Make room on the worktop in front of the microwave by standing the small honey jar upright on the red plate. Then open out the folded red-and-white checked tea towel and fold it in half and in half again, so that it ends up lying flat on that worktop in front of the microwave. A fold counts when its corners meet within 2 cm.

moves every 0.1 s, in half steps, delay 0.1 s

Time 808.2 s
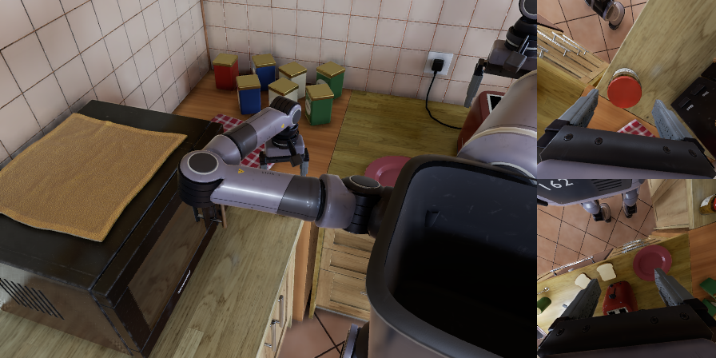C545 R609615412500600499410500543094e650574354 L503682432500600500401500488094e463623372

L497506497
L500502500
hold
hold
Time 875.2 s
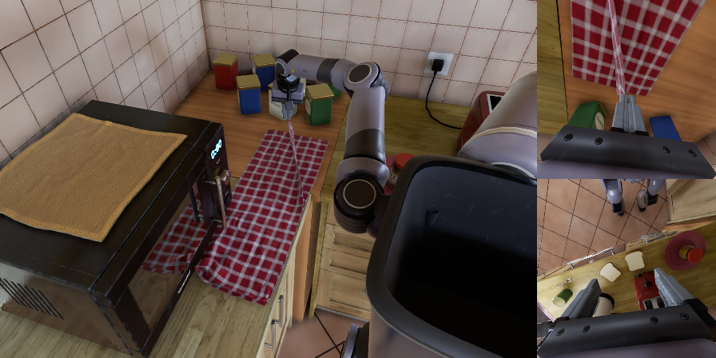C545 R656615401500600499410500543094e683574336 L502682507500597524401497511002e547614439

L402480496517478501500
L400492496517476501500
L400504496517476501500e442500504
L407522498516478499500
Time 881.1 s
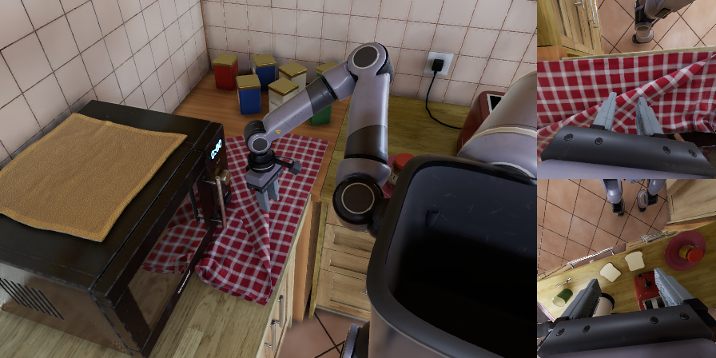C545 R656615401500600499410500543094e683574336 L494695414515599493451501413036e543601434

L495518396492486488500
L491516398492486488500
L488514397494488487500
L486514397494490487500
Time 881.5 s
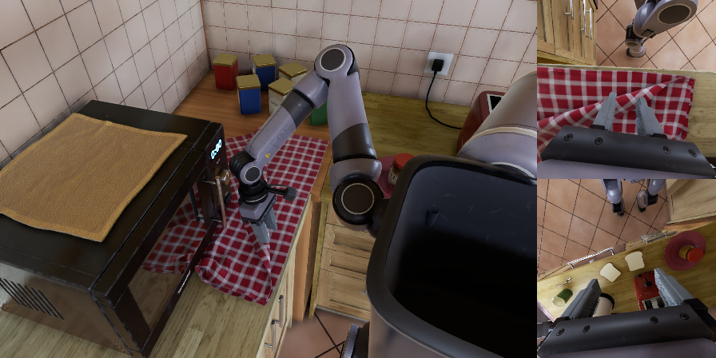C545 R656615401500600499410500543094e683574336 L493698391525596490462500408036e522604434

L481512398494492487500
L480510403492494485500
L480508413494494487500
L484506428495496491500
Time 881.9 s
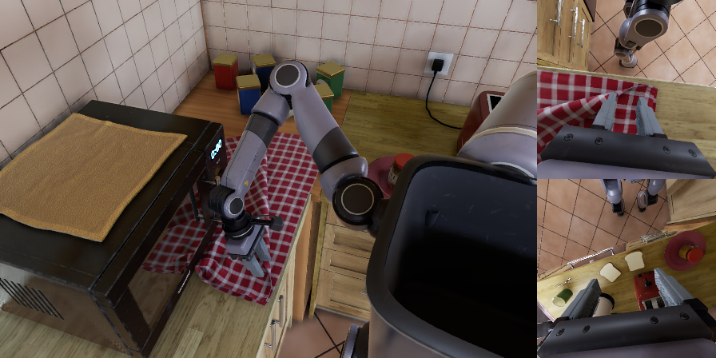C545 R655615401500600499410500543094e683574336 L489701370536593488467501405036e499613428

L490504453496498493500
L494502473
L498502489
hold
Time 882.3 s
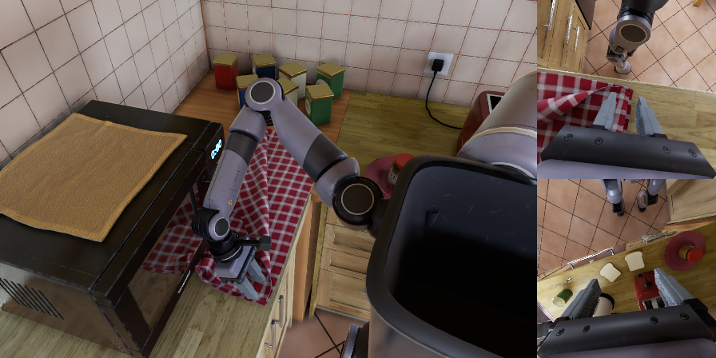C545 R655615401500600499410500543094e683574336 L487702361540591487469501405036e492616425

hold
hold
hold
L504506502
L511516503500500503500
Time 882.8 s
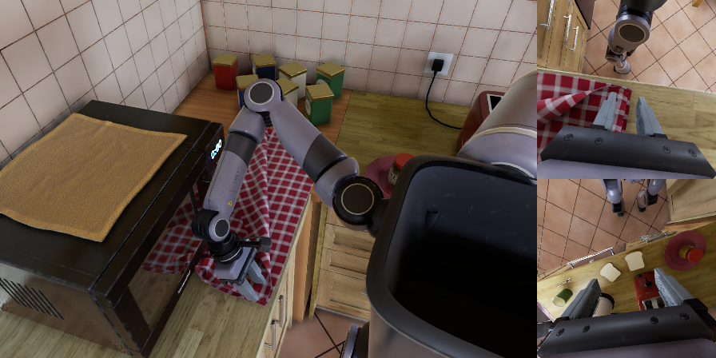C545 R655615401500600499410500543094e683574336 L487702361540591487469500405036e492616425

L517526507503500506500
L518532505503500506500
L514530504501500504500
L508526503501500504500
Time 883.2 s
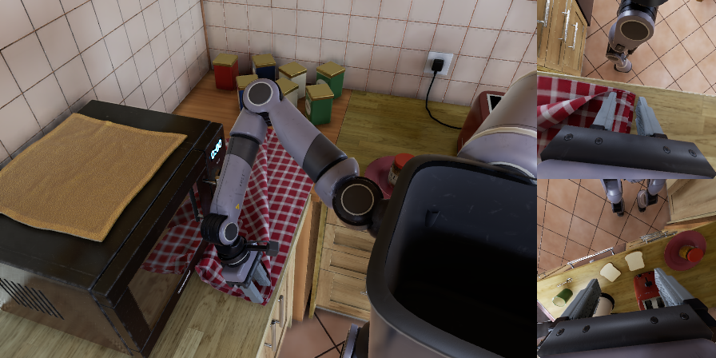C545 R656615401500600499410500543094e683574336 L491708362537592488469500405036e491616424

L504518502
L503510500
hold
hold
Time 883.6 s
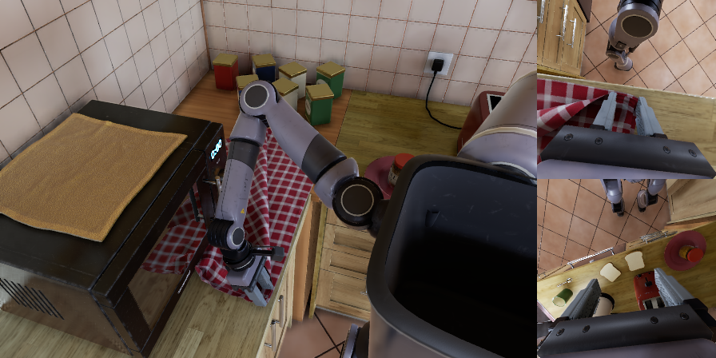C545 R656615401500600499410500543094e683574336 L492711362535593489469500405036e490616424

L500504500500500500490
L500504500500500500490
L501502501499500499490
L500502500499500499490
L499504499500500500490
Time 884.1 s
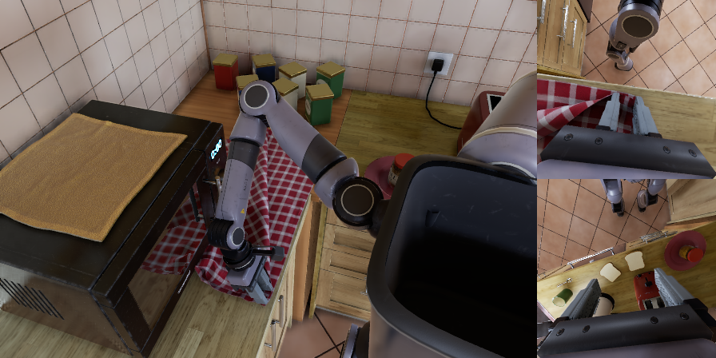C545 R656615401500600499410500543094e683574336 L492711362536593489469500405026e490616424

L500504500500500500490
L500502500499500501490
L499502499497500500492
L500504497499500499492
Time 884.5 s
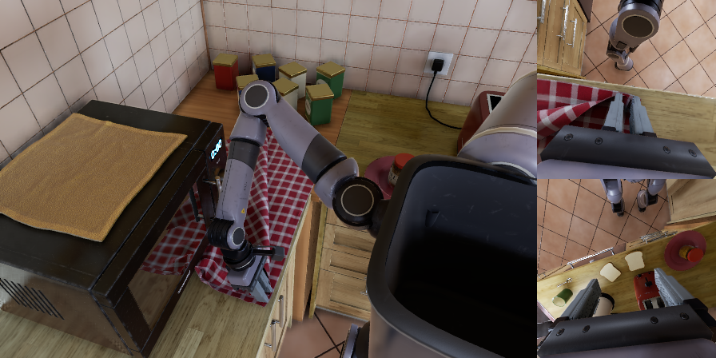C545 R656615401500600499410500543094e683574336 L492711362536593489469500405017e490616424

L499504499500500500492
hold
hold
L500502497499500501495
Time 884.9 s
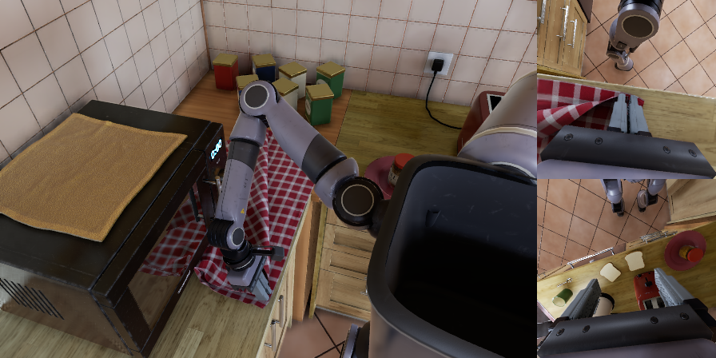C545 R656615401500600499410500543094e683574336 L492711362536593489469501405008e490616424

hold
L500504500
hold
hold
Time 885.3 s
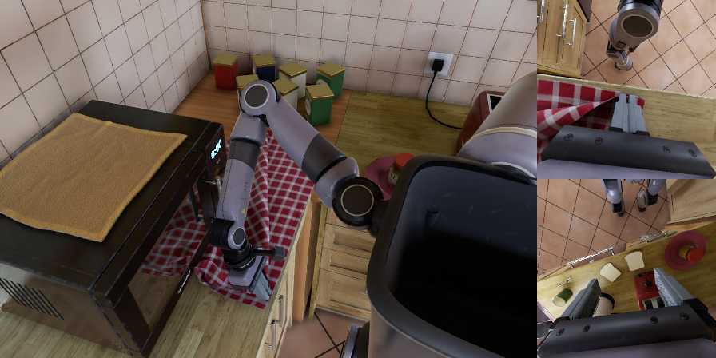C545 R656615401500600499410500543094e683574336 L492711362535593488469500405003e490616424

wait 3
L497498500
L496490501
L490474504
L484462506
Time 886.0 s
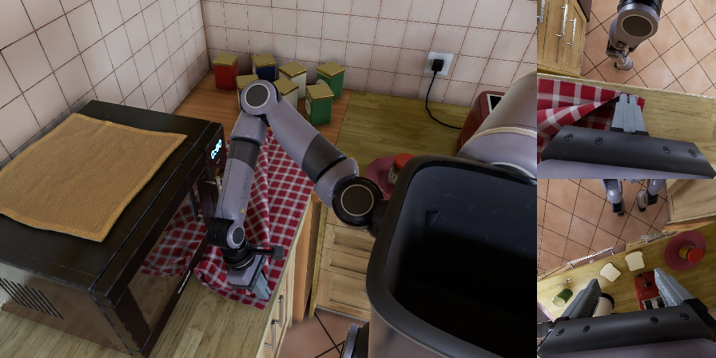C545 R655615401500600499410500543094e683574336 L491709362535593488469500405003e492615425

L477454510
L474454510
L478464509
L484476506
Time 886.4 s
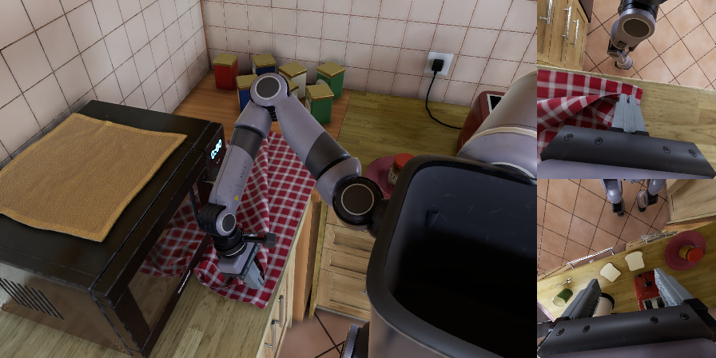C545 R656615401500600499410500543094e683574336 L486700364535593488469500405003e497614427

L490488504
L496496501499500499500
hold
hold
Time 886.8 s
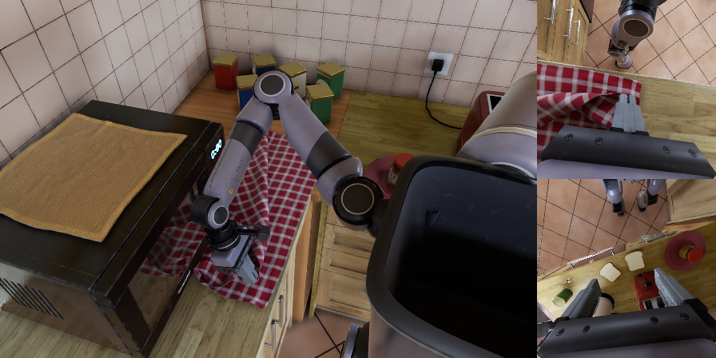C545 R655615401500600499410500543094e683574336 L484697365536593488469500405003e497614428

hold
L496492501501500504500
L490480501504500507500
L482462500505500514500
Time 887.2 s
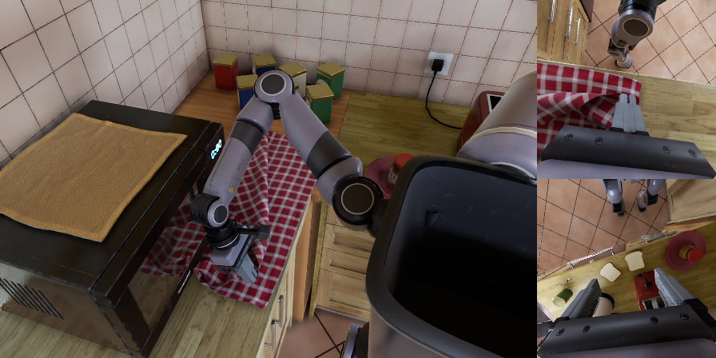C545 R655615401500600499410500543094e683574336 L483695365533594489469500405003e498613428

L472446501507500523500
L464432502508500527500
L459424502511500530500
L450424504511500533500
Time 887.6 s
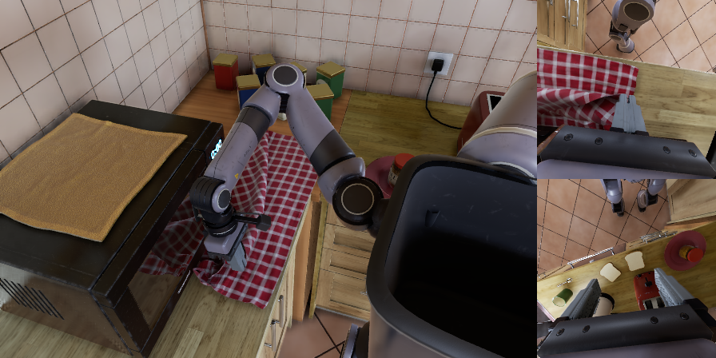C545 R656615401500600499410500543094e683574336 L475681366513599496469500405003e503608429

L442428507512500535500
L434434511512500537500
L430442512512500537500
L433448512512500535500
